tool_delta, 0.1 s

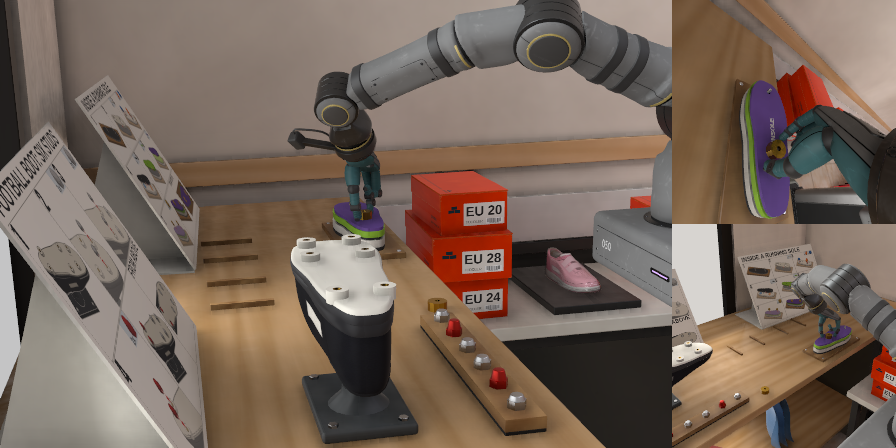R 35 336 1477, 0 100 0, 45 0 89, 21, tips 12 16 105, 13 62 105, 6 37 63. Base. Camera 396, -1 23 97, 100 3 0

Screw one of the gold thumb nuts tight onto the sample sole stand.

R500496499500500496499t500501500i500497500m500500499 B500500500
